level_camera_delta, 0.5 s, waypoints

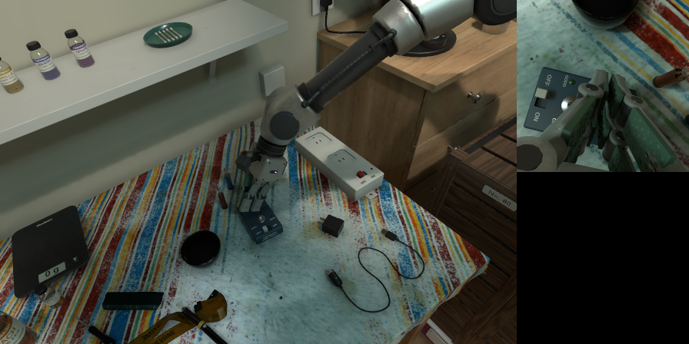R -97 603 491, -42 86 -28, -43 8 90, 3. Camera 663, -9 71 70, 99 13 0

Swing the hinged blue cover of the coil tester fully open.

R496494509476500488497
